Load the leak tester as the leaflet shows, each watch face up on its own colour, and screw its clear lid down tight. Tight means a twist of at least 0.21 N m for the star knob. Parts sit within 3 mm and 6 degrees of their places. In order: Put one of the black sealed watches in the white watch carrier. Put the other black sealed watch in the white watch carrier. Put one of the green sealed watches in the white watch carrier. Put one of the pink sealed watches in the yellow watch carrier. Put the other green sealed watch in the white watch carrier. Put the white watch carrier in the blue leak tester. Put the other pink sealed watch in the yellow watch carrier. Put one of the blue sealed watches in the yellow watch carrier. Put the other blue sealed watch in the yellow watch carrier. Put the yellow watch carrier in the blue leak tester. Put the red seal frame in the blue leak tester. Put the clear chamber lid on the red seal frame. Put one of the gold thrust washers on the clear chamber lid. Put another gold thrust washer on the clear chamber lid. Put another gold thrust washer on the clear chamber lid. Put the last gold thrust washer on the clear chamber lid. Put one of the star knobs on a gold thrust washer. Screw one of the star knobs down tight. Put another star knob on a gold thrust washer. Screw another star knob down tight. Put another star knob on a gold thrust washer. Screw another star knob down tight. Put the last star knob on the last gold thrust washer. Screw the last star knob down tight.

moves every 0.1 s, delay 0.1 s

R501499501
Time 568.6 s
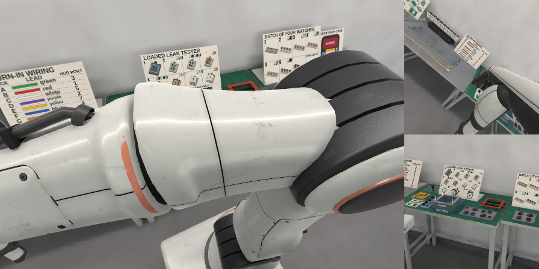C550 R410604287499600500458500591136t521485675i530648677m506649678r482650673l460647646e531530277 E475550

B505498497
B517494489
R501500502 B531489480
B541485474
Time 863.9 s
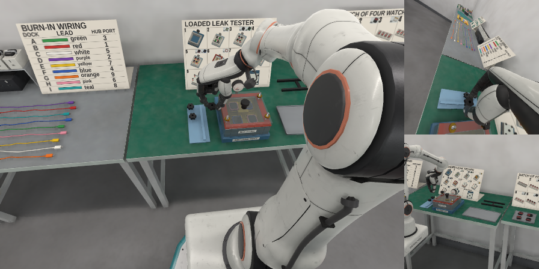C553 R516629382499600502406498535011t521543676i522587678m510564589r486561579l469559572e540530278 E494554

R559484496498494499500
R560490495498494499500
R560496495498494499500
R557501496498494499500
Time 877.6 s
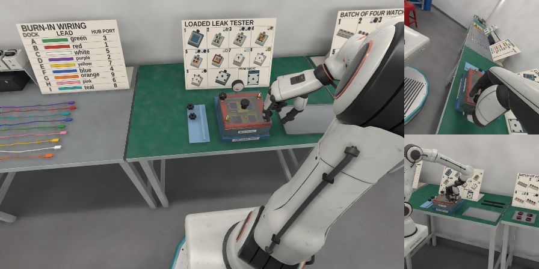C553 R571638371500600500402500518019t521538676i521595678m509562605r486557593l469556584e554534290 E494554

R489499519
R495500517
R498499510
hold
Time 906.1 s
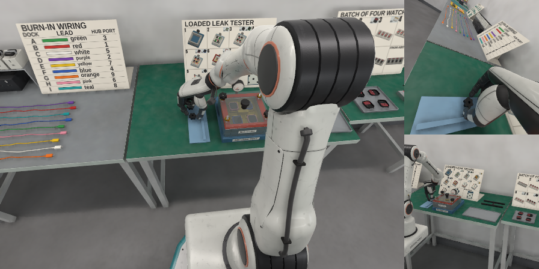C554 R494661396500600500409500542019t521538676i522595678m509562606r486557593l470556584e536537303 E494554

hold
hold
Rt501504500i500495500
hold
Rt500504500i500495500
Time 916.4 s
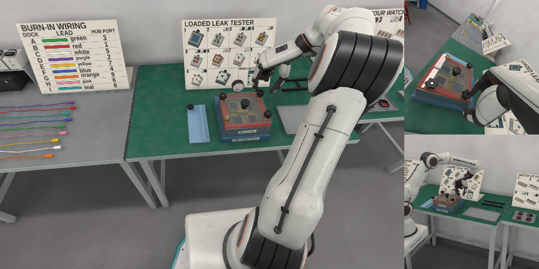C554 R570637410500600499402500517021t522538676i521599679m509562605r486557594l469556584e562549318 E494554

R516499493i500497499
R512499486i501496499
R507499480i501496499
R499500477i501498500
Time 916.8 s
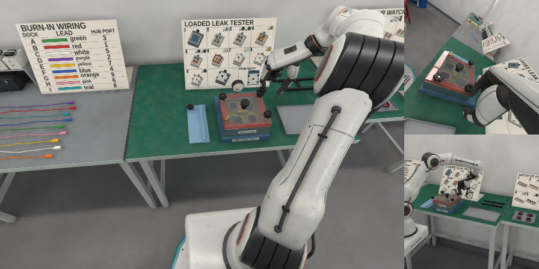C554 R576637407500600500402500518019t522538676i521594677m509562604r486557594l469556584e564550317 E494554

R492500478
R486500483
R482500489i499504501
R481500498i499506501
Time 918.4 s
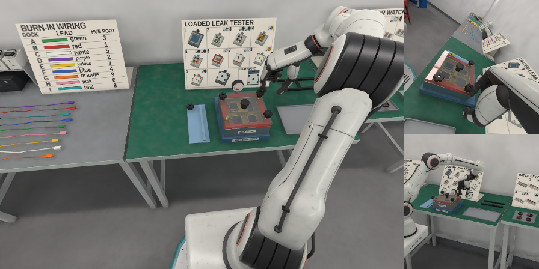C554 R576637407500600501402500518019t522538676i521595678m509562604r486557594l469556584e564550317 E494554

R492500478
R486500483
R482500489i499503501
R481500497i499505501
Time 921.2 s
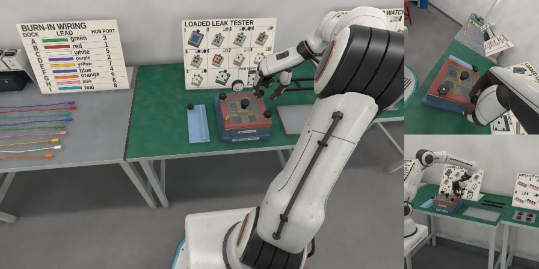C553 R567638402500600500402500517018t522538676i522594678m509562605r486557594l469556584e560544311 E494554

R502499519i498503500
R509500518i499499500
R515500512
R518500506i500495499
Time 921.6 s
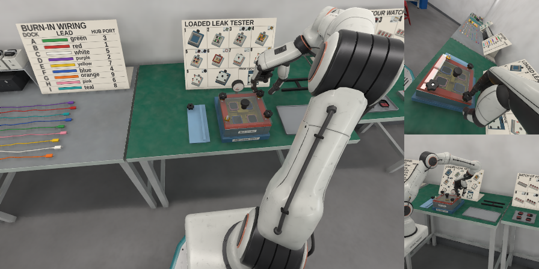C554 R569638410500600499402500517022t522538676i521600679m509562605r486557594l469556584e561548317 E494554

R517499497i500495499
R515499490l501500501
R510499483i501496499
R504499478i501495499
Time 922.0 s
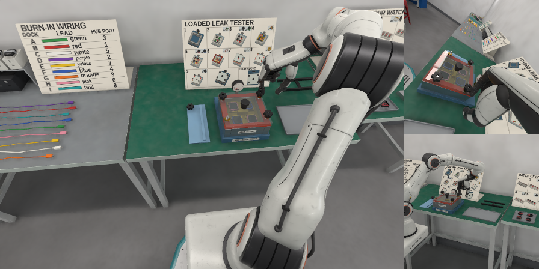C554 R576638408500600500402500518020t522538676i521597678m509562604r486557594l470556584e564550318 E494554

R495499477
R490500480i500501501
R485500486i500503501
R481500492
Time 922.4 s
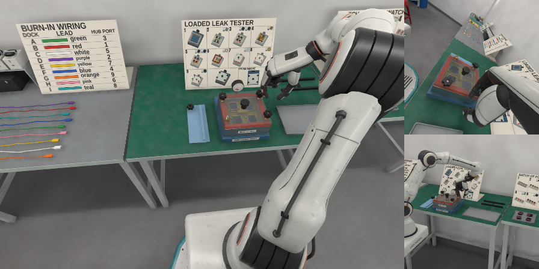C553 R574638400500600501402500518017t522538676i522590677m509562604r486557594l470556585e563545312 E494554

R480500500i499506501
R483500508i499507501
R489500515i498506501
R494499519i498506501
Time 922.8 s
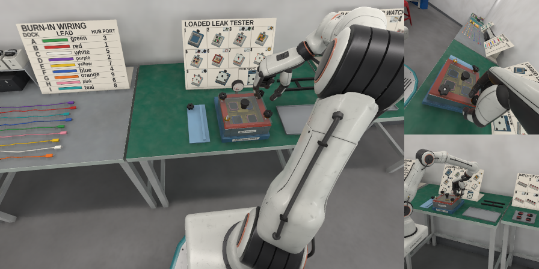C553 R567638401500600500402500517018t522538676i523594678m509562605r486557594l470556585e560544311 E494554

R498500514
R500500505i499500500
Ri499498500
Ri499497500
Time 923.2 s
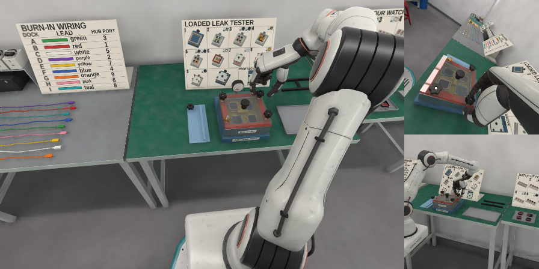C554 R566638406500600500402500517021t522538676i521600679m509562605r486557594l470556585e560546314 E494554

R501499500i499496499
R505499507i500495499
R509500513i500495499
R514500512i500494499
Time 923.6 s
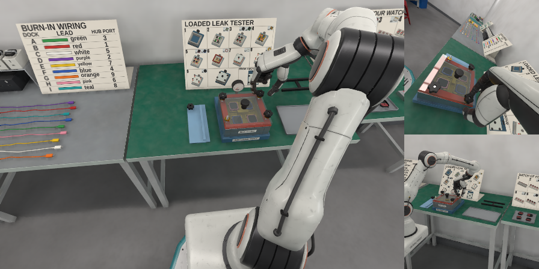C553 R568638408500600500402500517021t522538676i520599679m509562605r486557594l470556585e561547315 E494554

R516499507i501493499
R512499505
R503500505i501495499
R490499501i500501500
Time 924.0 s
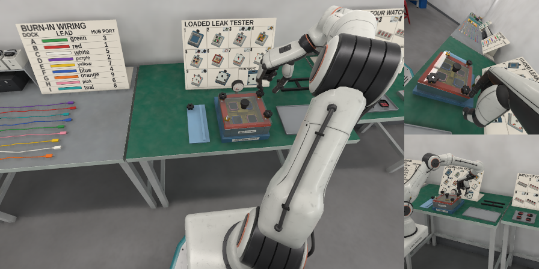C554 R573638412500600500402500518018t522538676i521593678m509562605r486557594l470556585e564551320 E494554

R480499494i500502500m500500501
R479499485
R483498480i500501500
R490498486
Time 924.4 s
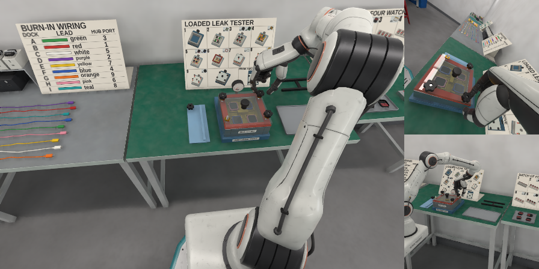C554 R566639408500600500402500518019t522538676i522595678m509562605r486557594l470556585e561548317 E494554

R497499495
Rt499500500
hold
hold
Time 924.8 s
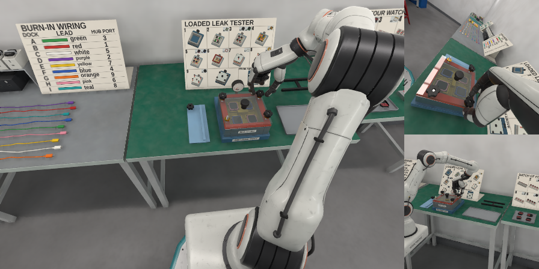C554 R564639406500600500402500518019t521538676i522595678m509562606r486557594l470556585e559546314 E494554

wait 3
Rt500504500i499496500
hold
Ri500496500
Rt500499500i500499500
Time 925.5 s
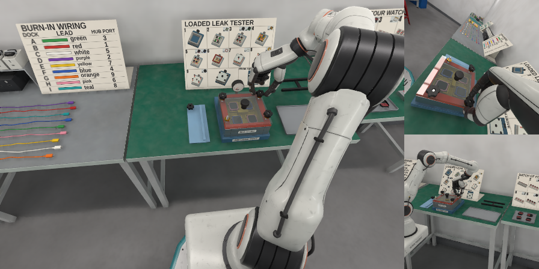C554 R564638406500600500402500518015t521541676i521592678m509562605r486557594l470556585e559546314 E494554

Rt501509498i502489497m500500498r500500498l500500498
Rt502520495i503479494m500499495r500500496l500500496
Rt503527491i505472490r500500496l501500496
Ri504474491m500500495r500500496l501501496
R500499498500506500500t503527491i504473490m500500495r500500496l501501496
R500499498500517500500r500500496
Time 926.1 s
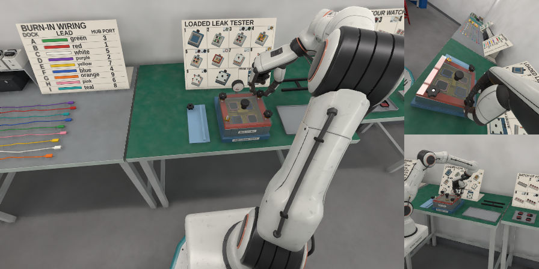C554 R564639406500600500402500518011t521543676i522590678m509561600r486557589l470556580e559546314 E494554

R499499498500529499500m500500496r500501496l500501497
R499499498500538499500m500500496r500501496l500501497
R499499497501542499500
R499499497501543499500m500500496r499501497l500501497
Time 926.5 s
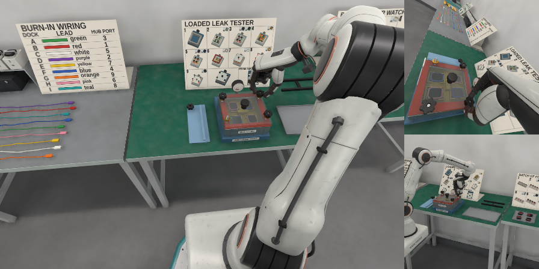C554 R564639406500600499416501554011t521543676i522590677m510562594r486557584l470558576e556539304 E494554

R499499497501539499500
R499499497501534499500m499501497r499502498l500501498
R498500497501529499500
R499500498501526498500i504475491m500502499r500502499
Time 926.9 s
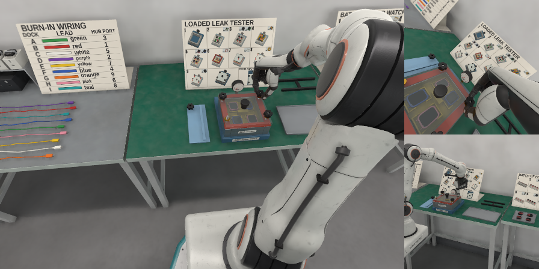C553 R564638406499600499460501592008t521545675i522588677m510562590r486558581l469559573e549533290 E494554

R499500498501524498500
R499500497500522498500r500502499
R499500497500520499500
R500500498500518499500
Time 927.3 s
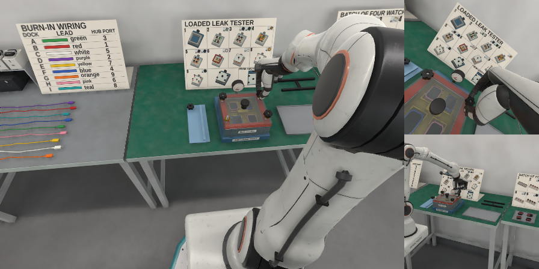C554 R564638406499600500496500600009t521546675i522588677m510564589r486560580l469559572e544531283 E494554

R500500498500517499500
R500500497499517499500
R500500497499517499500
R500501498499517498500
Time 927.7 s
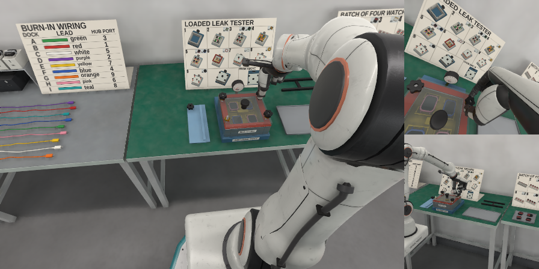C554 R564638406499600500522500598009t522546675i522589677m510564589r486561580l469559572e542530281 E494554

R500500498499518499500
R500500498500520499500
R500500498500522499500
R500500498499525499500
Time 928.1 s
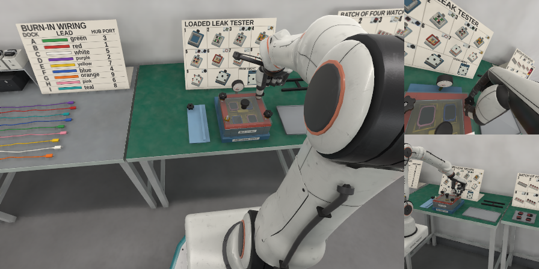C554 R563638406499600501548500588008t522546675i522588677m510564589r486561580l469559572e541531281 E494554

R500500498499527499500
R500499499499528498500
R500499499499528499500
R500499499499528499500
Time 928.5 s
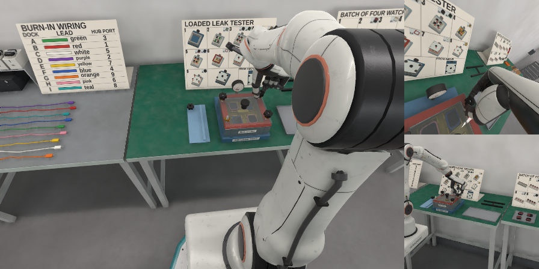C554 R563638406499600501578500563008t521546675i522588677m510564589r486561580l469559572e540532286 E494554

R500499498499527499500
R500499498499527499500
R500499498499528500500
R500499498499528500500
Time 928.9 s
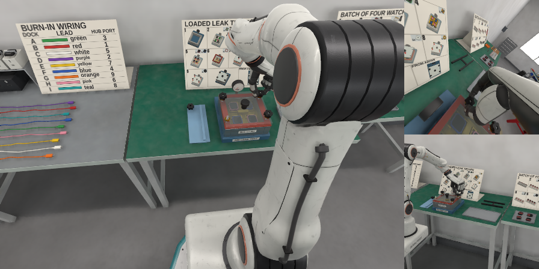C554 R563638406500600501596500526009t519546675i522588677m510564589r486561580l469559572e538534296 E494554

R500499498499528500500t506523492i504475491
R500499498499523500500
R499499498499516500500t510524492
R499499497499511500500
